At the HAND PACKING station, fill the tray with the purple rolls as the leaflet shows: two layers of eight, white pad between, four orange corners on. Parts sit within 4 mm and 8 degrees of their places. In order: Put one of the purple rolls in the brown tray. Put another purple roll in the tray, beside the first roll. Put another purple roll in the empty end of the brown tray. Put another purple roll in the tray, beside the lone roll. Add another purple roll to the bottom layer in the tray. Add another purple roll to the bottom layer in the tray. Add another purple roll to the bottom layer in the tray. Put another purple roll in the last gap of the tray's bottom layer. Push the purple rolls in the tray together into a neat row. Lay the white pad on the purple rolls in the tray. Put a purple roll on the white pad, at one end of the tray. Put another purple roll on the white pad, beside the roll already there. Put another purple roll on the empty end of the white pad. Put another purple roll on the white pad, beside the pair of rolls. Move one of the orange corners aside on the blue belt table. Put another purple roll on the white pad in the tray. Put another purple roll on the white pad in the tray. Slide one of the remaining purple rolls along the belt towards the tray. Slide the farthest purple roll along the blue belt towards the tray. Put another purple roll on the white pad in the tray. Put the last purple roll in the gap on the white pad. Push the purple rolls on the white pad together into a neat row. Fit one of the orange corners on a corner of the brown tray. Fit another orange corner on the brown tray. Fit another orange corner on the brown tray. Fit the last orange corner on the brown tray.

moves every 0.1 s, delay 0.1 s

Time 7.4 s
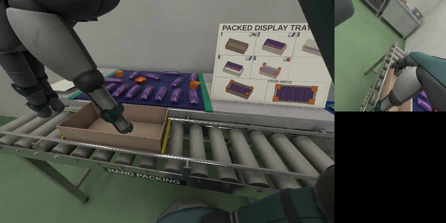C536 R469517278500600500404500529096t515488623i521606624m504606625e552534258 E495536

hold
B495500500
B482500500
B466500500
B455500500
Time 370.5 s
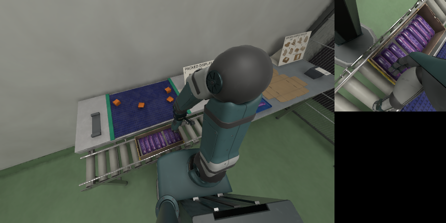C556 R522666335556580523426560471076t515501624i521592625m504592625e526530294 E493556

R503523502
R502523502499501500500
R501517500
R499509498
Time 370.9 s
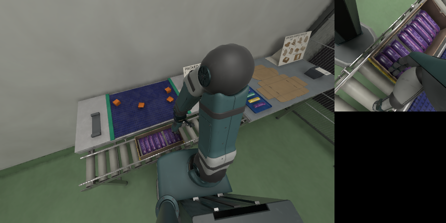C556 R522673335556580521425560471076t515501624i521592625m504592625e524533302 E493556

R496502498501498500500
R494501498500497500500
R494501498500497500500i500503500m500503500
R497499498i500504500m500504500
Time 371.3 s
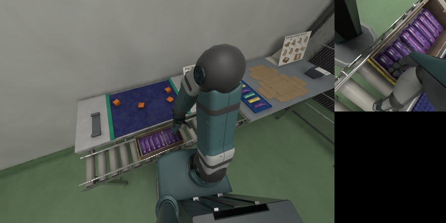C556 R521675335556580523426560470073t515501624i521590625m504590625e522534304 E493556

R501497500500500500500
R505499502500503500500i500504499m499504500
R507501503500504500500m500501500
R505503502i500499500m500499500
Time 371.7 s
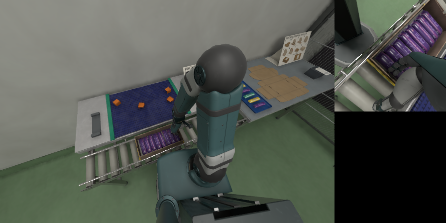C556 R521675335556580523426560470077t515501624i521593625m504593625e523534304 E493556

R501505501
R498504500500499500500
R497502499
R497501499500499500500m500504501
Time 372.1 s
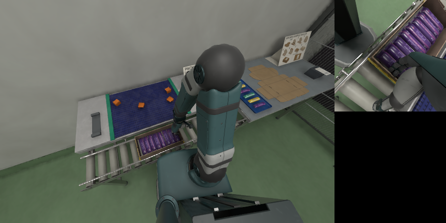C556 R522676335556580522426560471074t515501624i521592625m504589625e523535305 E493556

R497501498500498500500m500506501
hold
Ri500502500m500507500
Rm500508500
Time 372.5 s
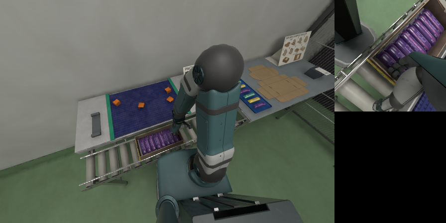C556 R521676335556580523426560470073t515501624i521591626m504588626e522535305 E493556

Rm500509500
hold
R501500501500501500500i500503499m500510499
R502498501m500510499
R501494500i500501499m500510499
R499488499i500499500m500507500
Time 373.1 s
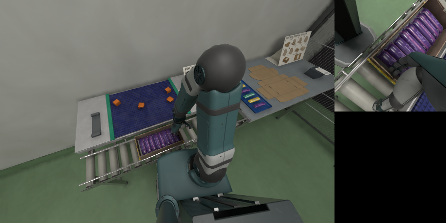C556 R522675335556580523426560471078t515501624i521594625m504595625e523534304 E493556

R496479499500498500500m500501500
R491473498500493500500m500495500
R474477497499478500500m500493500
R457485497499463500500
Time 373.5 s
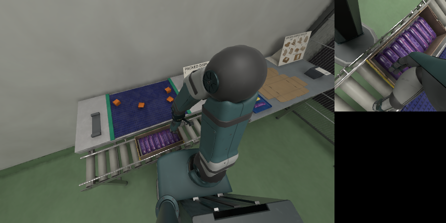C556 R518666335553580528429560464078t515501624i521593625m504596625e525530295 E493556

R446495498500454500500
R442502499500451500500
R440504500500450500500
R439504501500452500500
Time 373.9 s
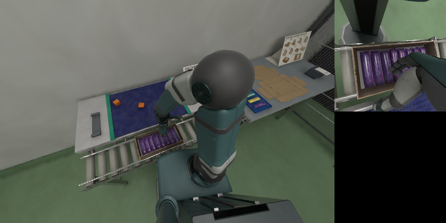C556 R493664335524580555468560427076t515501624i521593625m504593625e518530291 E493556

R440504501500455500500
R443504502500459500500
R455503502500469501500
R470502501501479501500
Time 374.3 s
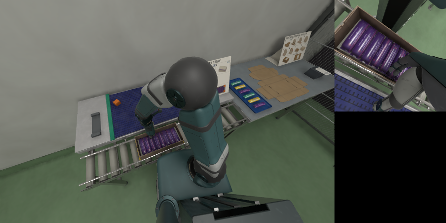C556 R467665336487580558519560422076t515501624i521593625m504593625e507534293 E493556

R485501501501489501500
hold
hold
R500500500500500500500
hold
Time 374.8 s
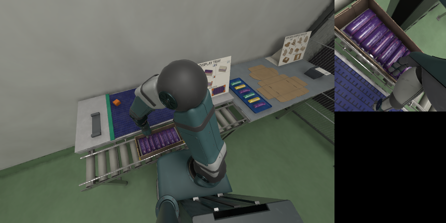C556 R461666336478580556529560426076t515501624i521593625m504593625e503536294 E493556

R500502500
R500512501
R499522502
R499523502
R500518501
